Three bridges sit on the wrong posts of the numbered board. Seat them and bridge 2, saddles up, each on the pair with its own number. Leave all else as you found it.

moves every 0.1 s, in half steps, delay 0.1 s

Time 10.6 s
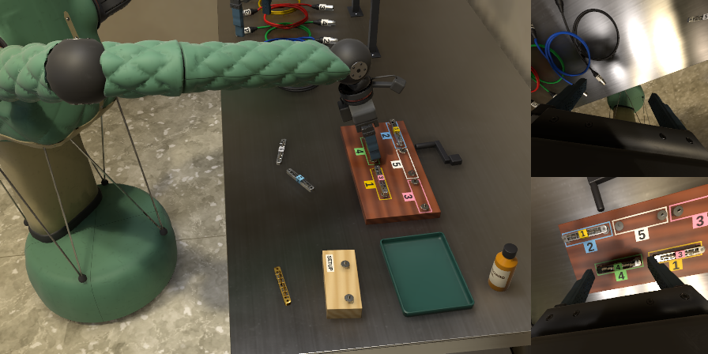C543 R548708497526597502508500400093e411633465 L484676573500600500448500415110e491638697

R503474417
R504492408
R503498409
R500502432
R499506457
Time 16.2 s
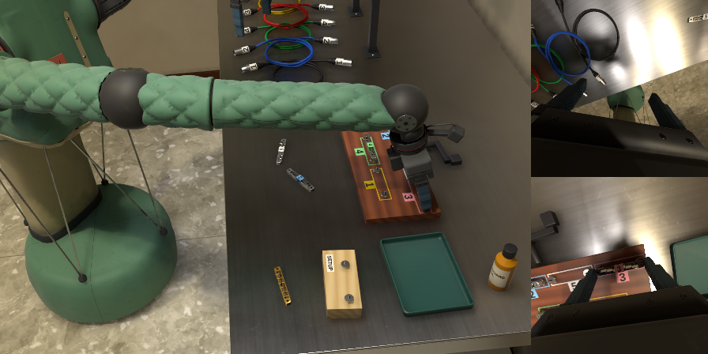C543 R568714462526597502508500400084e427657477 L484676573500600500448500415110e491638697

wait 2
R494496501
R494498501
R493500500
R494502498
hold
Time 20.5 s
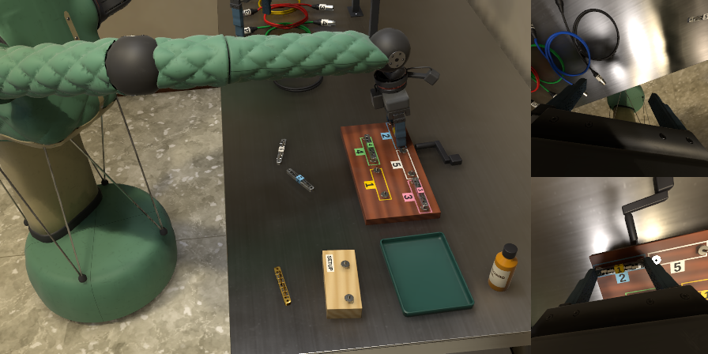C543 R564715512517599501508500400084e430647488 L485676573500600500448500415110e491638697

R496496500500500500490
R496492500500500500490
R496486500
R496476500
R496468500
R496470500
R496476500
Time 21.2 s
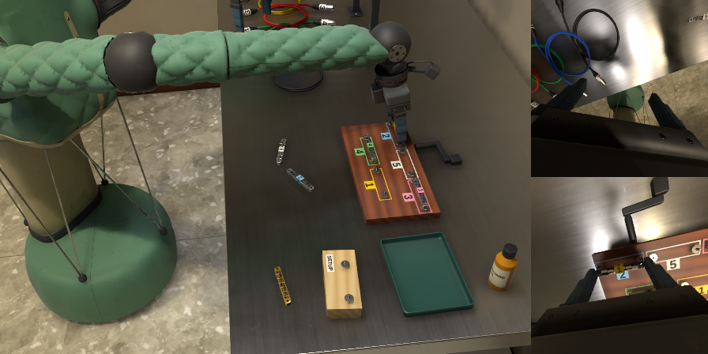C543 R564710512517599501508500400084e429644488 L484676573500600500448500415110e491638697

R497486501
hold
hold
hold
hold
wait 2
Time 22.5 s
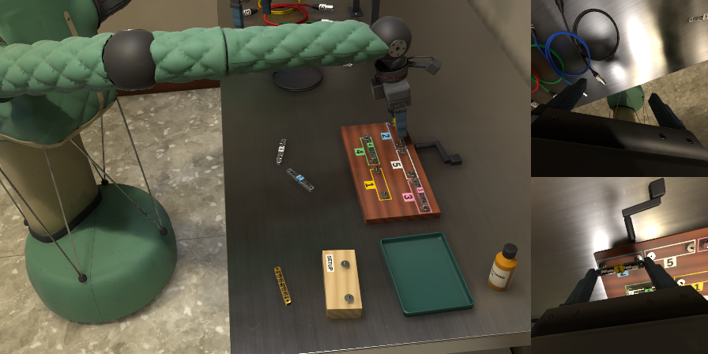C543 R564709512517599501508500400084e429644488 L484676573500600500448500415110e491638697

R485496467e500514496
R475494439501500498500e490508475
R466496419
R462496403
R461494400
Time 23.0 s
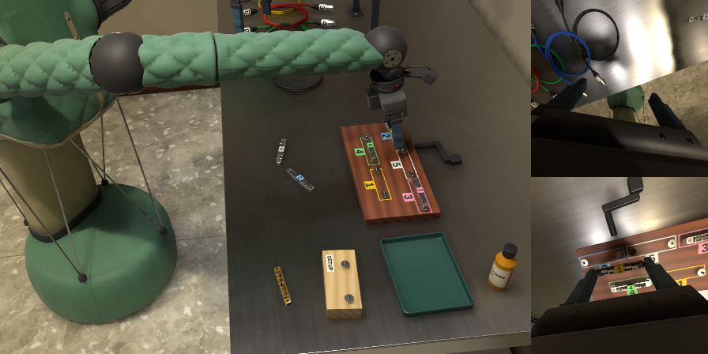C543 R559709498517598502508500400084e422641477 L484676573500600500448500415110e491638696

R460496399
R461498404
R469504421
R478512448
R488514474
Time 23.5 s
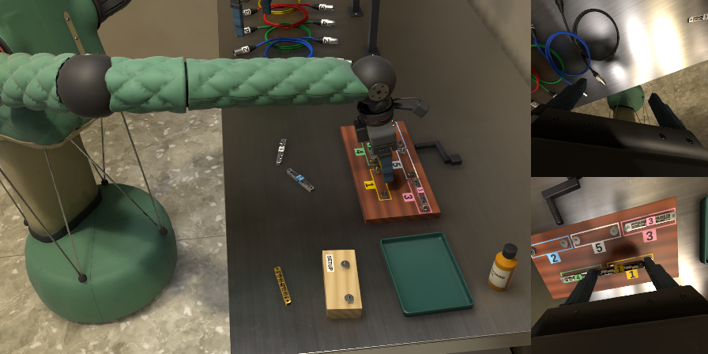C543 R550710475517598502508501400084e413642463 L484676573500600500448500415110e491639697

R493512489498500499500
R496506500
hold
hold
hold
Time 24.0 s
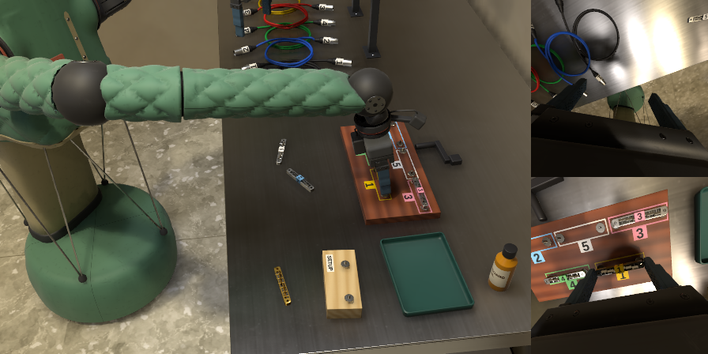C543 R549712472518598501508500400084e413643462 L484676573500600500448500415110e491639697

R497496501
hold
hold
R497496501
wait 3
R498500499
R498502499
R497502501
R496500500
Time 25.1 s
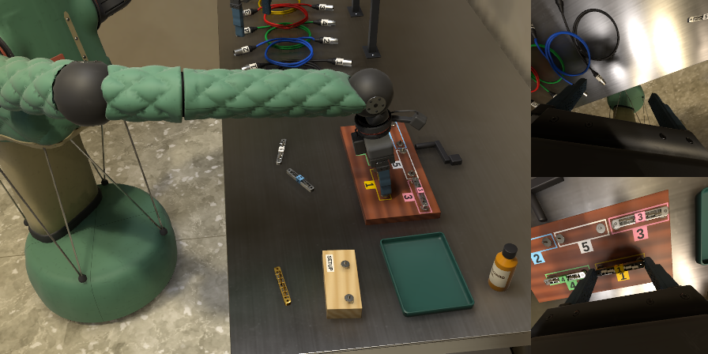C543 R550713472518598501508500400084e413643462 L485676573500600500448500415110e491639697

R496502500
R497506501
hold
R497504501
hold
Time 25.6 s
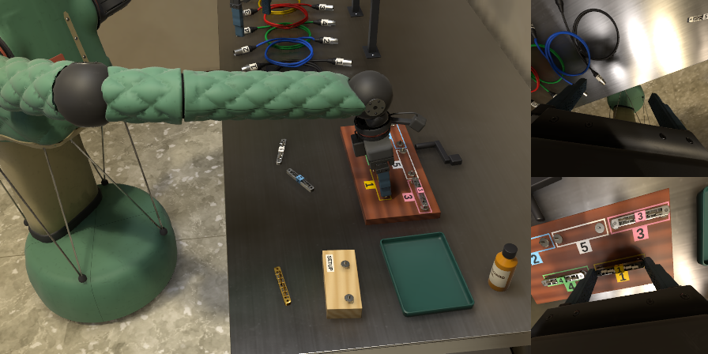C543 R550715472518598501508499400084e413644462 L484676573500600500448500415110e491639697

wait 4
R496496500
hold
hold
R496498500
R496500500
R496502500
R497502501500500500510
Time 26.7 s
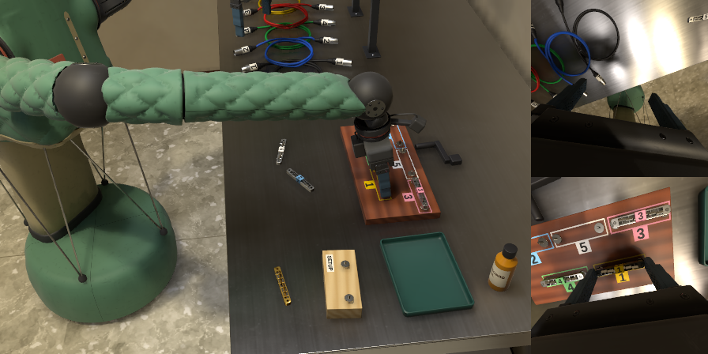C543 R550715472518598501508500400084e413644462 L484676573500600500448500415110e491639697

hold
hold
hold
R497494498
R497484498
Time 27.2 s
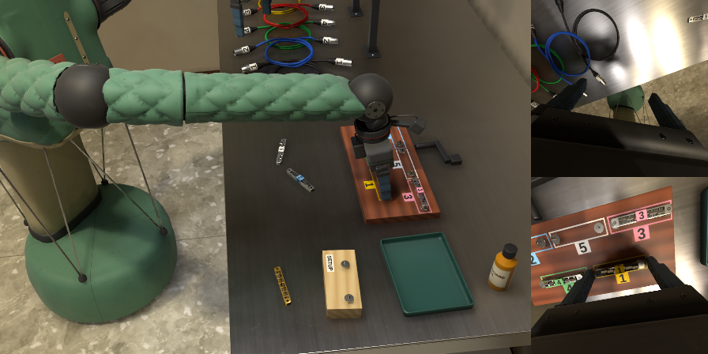C543 R550716472518598501508500400094e413644462 L485676573500600500448500415110e491639697

R493470500500498500500e514502516
R478454505500490500500
R460446508500480500500
R431460511500472500500
R411480517500470500500 L497496498
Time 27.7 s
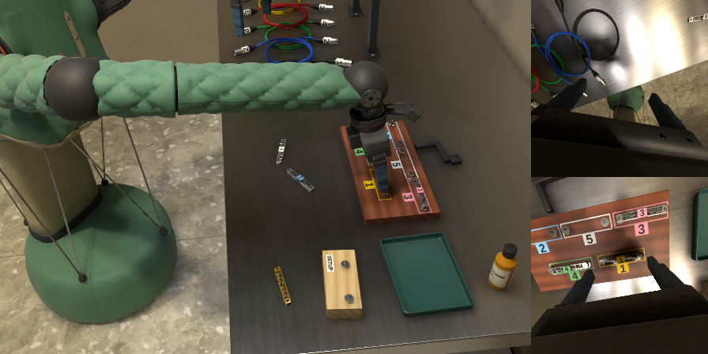C543 R544706474517598503518499402094e406637457 L484676573500600500448500415110e491638697

R401494518500468500500
R400498520502468501500e442492449
R402498521502468501500e444494453
R402500521502470501500e446500454
R417516516502472501500
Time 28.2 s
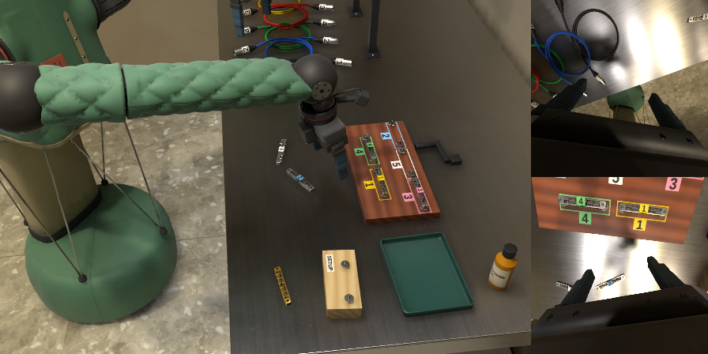C543 R519706479516598507545499411094e386631441 L485676573500600500448500415110e491638697

R433532512501474503500
R462538507501480503500
R486530503502488501500
R497516501500494500500
hold
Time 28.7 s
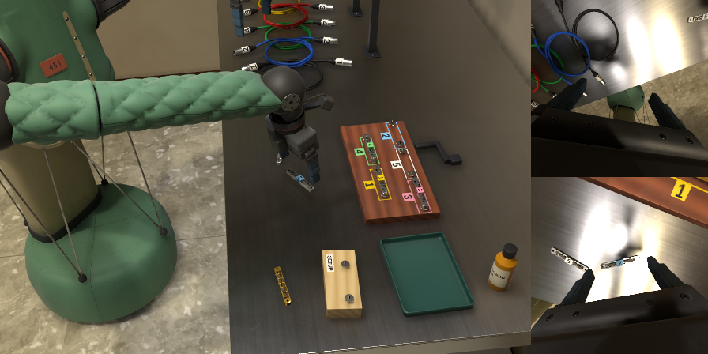C543 R508713481514598511560500420094e381635436 L485676572500600500448500415110e491639697

R496496500
hold
hold
hold
hold
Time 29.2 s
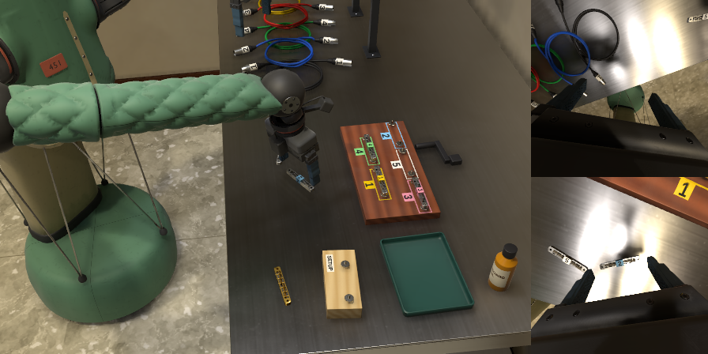C543 R508714481514599510561500421094e381635436 L485676572500600500448500415110e491639697

R500498500
hold
R497498501
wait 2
R498506499
R497518501
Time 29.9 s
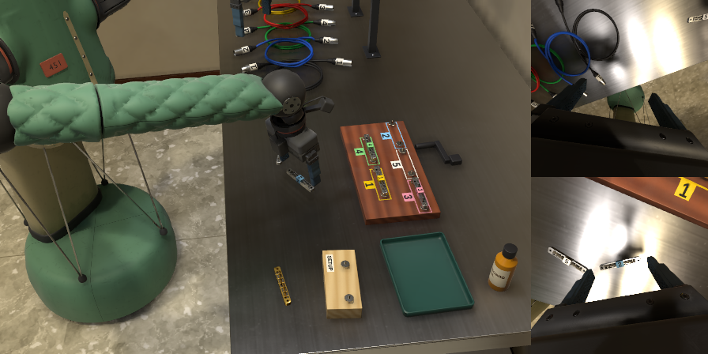C543 R508714481514599510561500421094e382635436 L484676573500600500448500415110e491639697

R497524501
R497524498
R497520498
R497516501
R497508501
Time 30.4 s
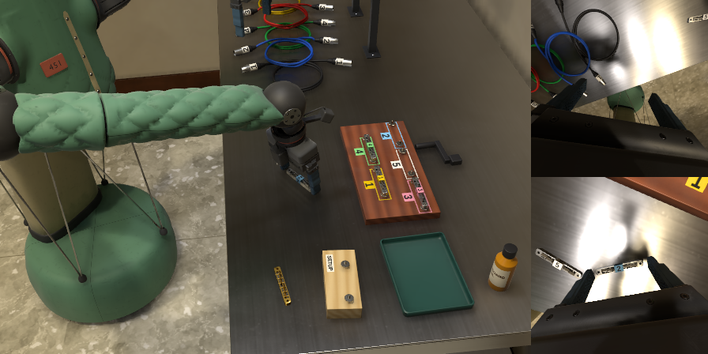C543 R508721481514599510561500421094e383638435 L484676573500600500448500415110e491639697

hold
hold
R497498501500500500460
R497498501500500500460
R497496501500500500460
R498496499500500500460
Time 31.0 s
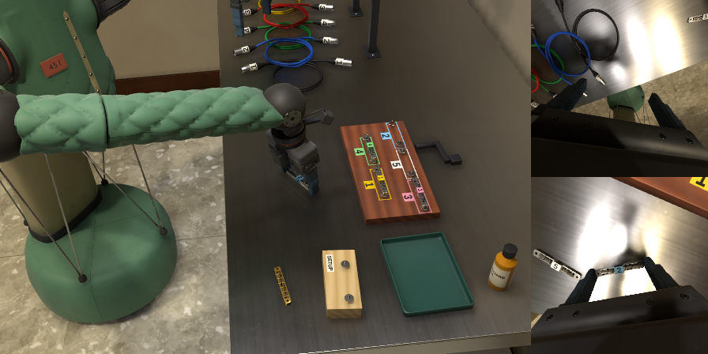C543 R508721482514599510561500421084e383639435 L484676573500600500448500415110e491639697

R498496499500500500490
R497498498501500498490
R496490500501500498490e510502506
R496478500
R497462501
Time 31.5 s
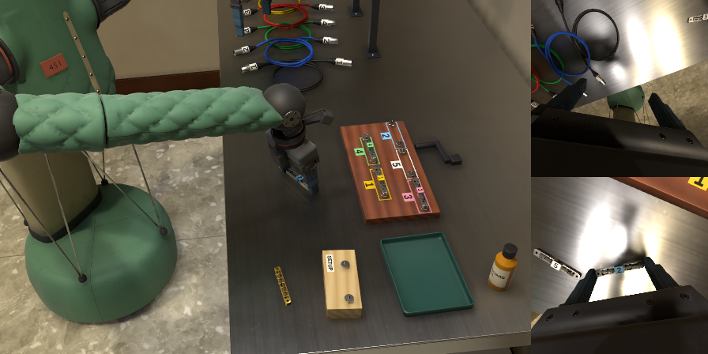C543 R508720481514598511561500421084e382637436 L484676572500600500448500415110e491639697

R498450499
R498446499
R497456501
R497470501
R498486499
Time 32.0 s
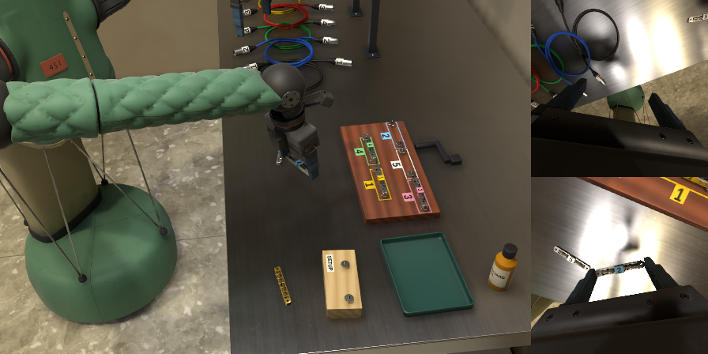C543 R508709482514598511561500421084e381633436 L484676573500600500448500415110e491639697

hold
hold
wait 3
R496494500
hold
hold
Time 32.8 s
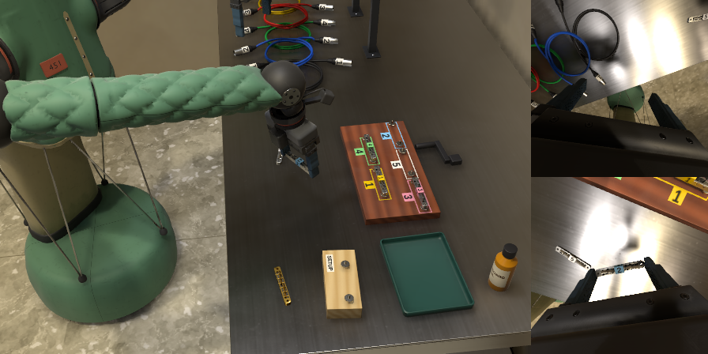C543 R508709481514598511561500421084e381633436 L485676573500600500448500415110e491639697

hold
R510498506500504500500
R526498514500508500500
R550496529500514500500
R572496540500520500500e580506560
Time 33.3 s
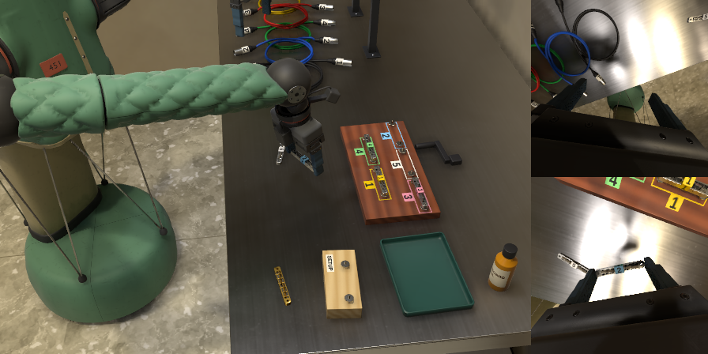C543 R514708485514598510556500417084e387633441 L484676573500600500448500415110e491639697

R583498548498524499500
R590498552498528499500
R591496550499528497500
R595496552499528497500
R593496551499528497500
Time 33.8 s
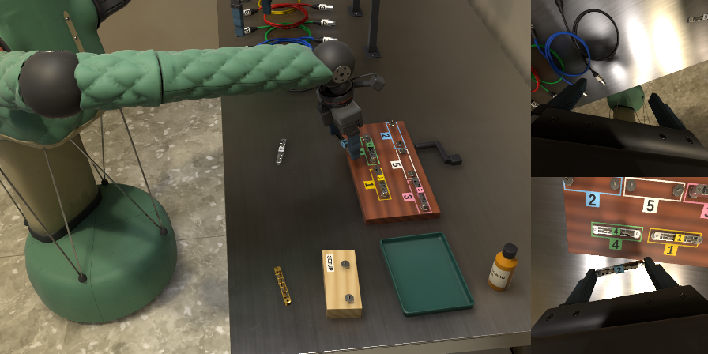C543 R538709498516599506535500406084e408635460 L485676573500600500448500415110e491638697

R592496553498528499500
R592496553498528499500
R587498550499526497500e586548618
R565506536499522497500
R542512524499516497500
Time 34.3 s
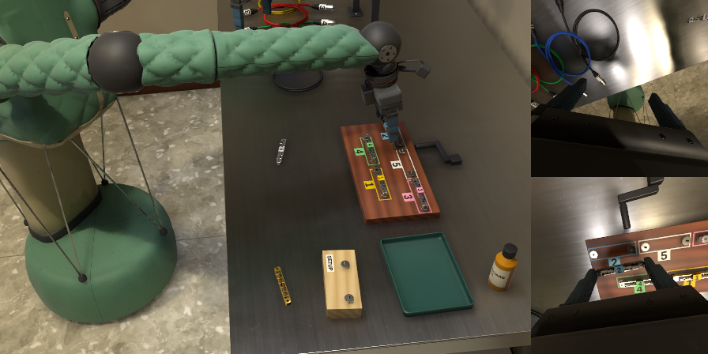C543 R561710511517599502511500401084e427642485 L485676573500600500448500415110e491638696

R518514509
R503510499
R497504498
hold
hold
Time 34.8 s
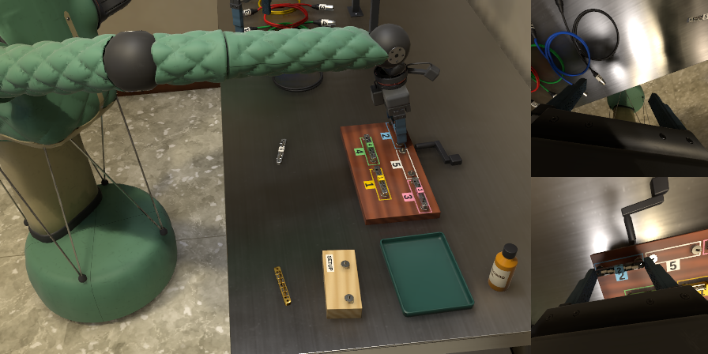C543 R564713512518598501508499400084e429644488 L484676573500600500448500415110e491638696

R497496501
hold
R496498500
R496502500
R496502500
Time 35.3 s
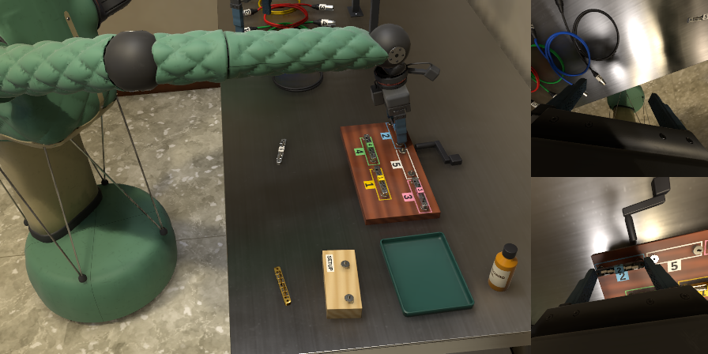C543 R564713512517598501508499400084e429645488 L484676573500600500448500415110e491638696

R496500500
R496502500
R496504500
hold
R497500501
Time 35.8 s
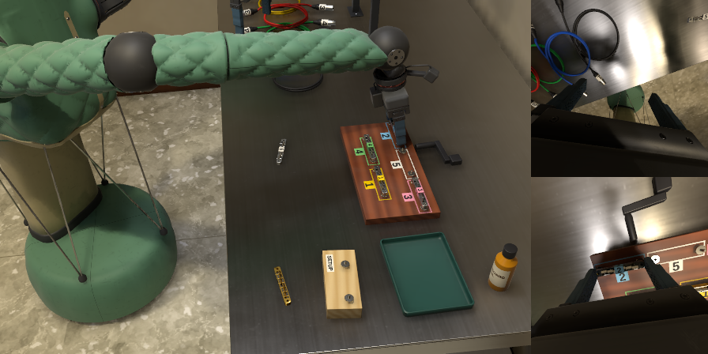C543 R564715512517598501508499400084e429645488 L485676573500600500448500415110e491638696

R497496501500500500500
hold
hold
R496500500
R497502498
R497502498
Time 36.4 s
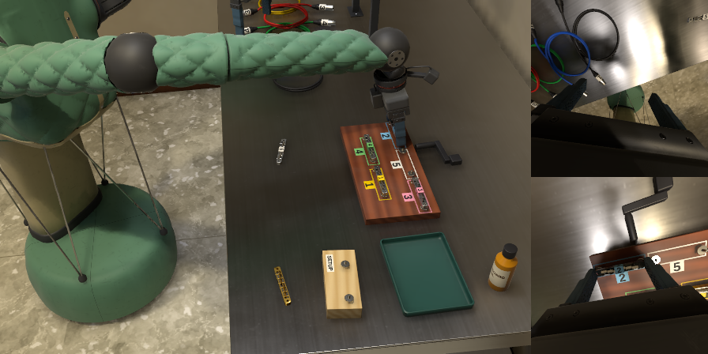C543 R564715512517599501508500400084e429646488 L485676573500600500448500415110e491638696

R496500500500500500510
hold
hold
hold
R497494501
R498486499
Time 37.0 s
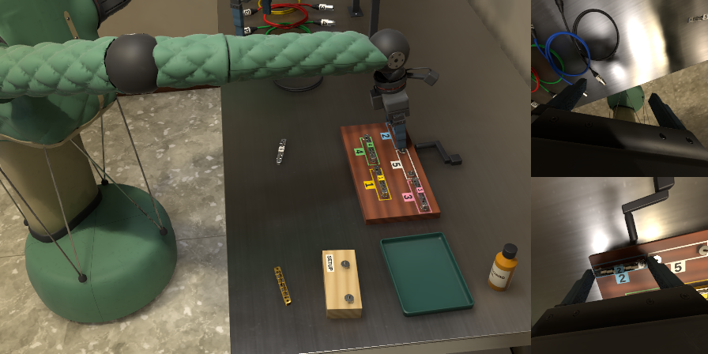C543 R564716512517599501508499400094e430646488 L485676573500600500448500415110e491638696

R496472500501500498517
R494450498
R490428496
R475418498
R459418498
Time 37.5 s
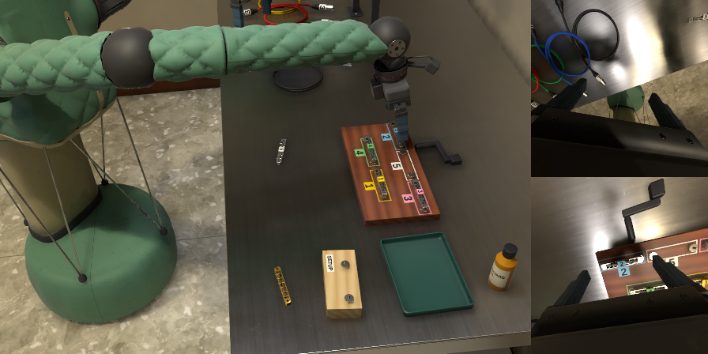C543 R563705512518598501508500400110e427639487 L484676573500600500448500415110e491638696

R449424494
R451438495
R461456494
R473472497
R487486499
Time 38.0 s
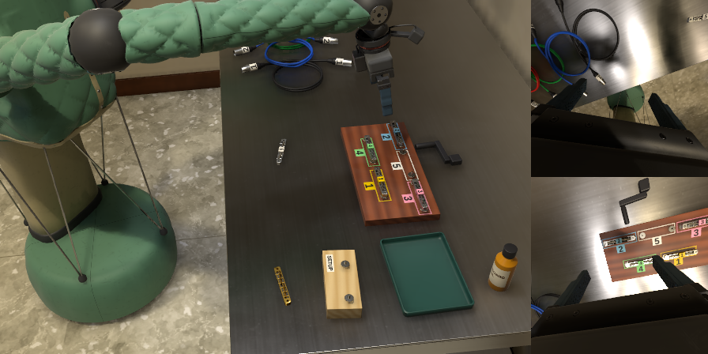C543 R552689511518598501508500400110e418628480 L484676573500600500448500415110e491638697

hold
hold
hold
L496496500
hold
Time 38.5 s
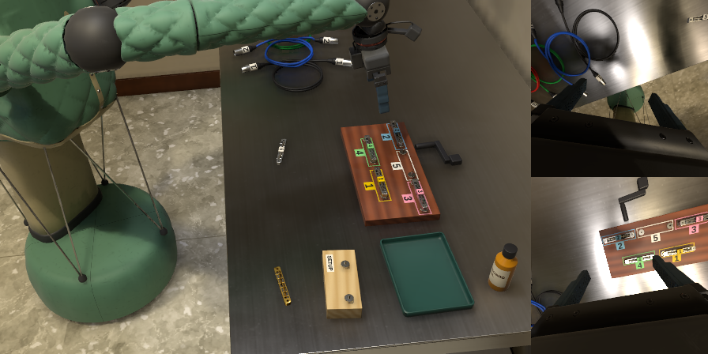C543 R552688511518598501508500400110e418627479 L484676573500600500448500415110e491638696

hold
hold
hold
hold
hold
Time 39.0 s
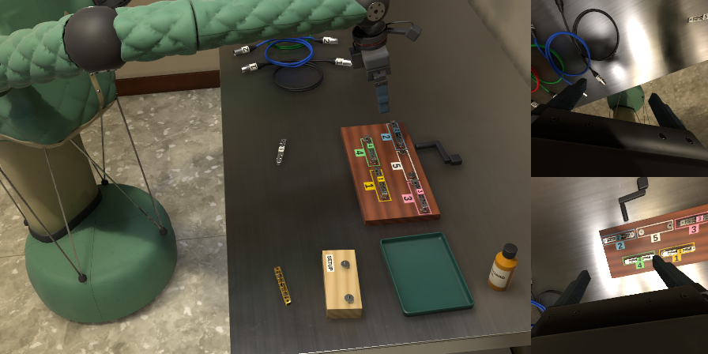C543 R552688511518598501508500400110e418627479 L484676573500600500448500415110e491638697

hold
hold
hold
hold
hold
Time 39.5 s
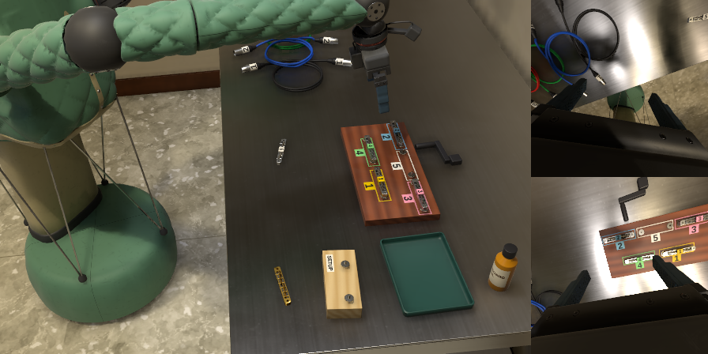C543 R552688511518598501508500400110e418627479 L484676573500600500448500415110e491638697

done
